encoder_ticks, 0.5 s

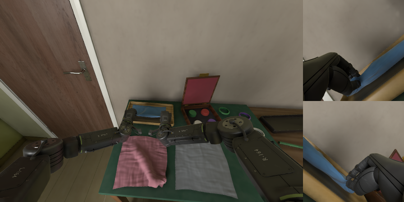R joints 71 18 -119 80 -15 -75 125, 642 -76 38, 69 -7 -72, 71 -7 70, 0, tips 14 31 103, 20 41 105, 3 38 103, -8 36 47, -18 35 43. L joints 55 30 -92 79 -36 -50 114, 661 109 38, 69 -7 -72, -71 7 -70, 0, tips 13 -30 103, 20 -40 105, 3 -39 104, -9 -36 47, -18 -35 43. Torso joints 708. Base. Head 0 41. Camera 139 0 607, 75 0 -66, 0 -100 0
2853,2250,698,2957,1875,1193,3470,0,14,31,103,20,41,105,3,38,103,-8,36,47,-18,35,43,2679,2394,999,2950,1633,1483,3344,0,13,-30,103,20,-40,105,3,-39,104,-9,-36,47,-18,-35,43,708,0,0,2048,2047,2516

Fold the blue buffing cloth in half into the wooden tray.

2831,2253,711,2957,1844,1179,3469,0,14,45,98,17,32,101,5,34,100,-9,35,47,-18,35,43,2668,2397,996,2955,1611,1472,3358,0,15,-44,98,18,-33,102,4,-33,100,-9,-36,47,-18,-34,43,708,0,0,2048,2047,2516
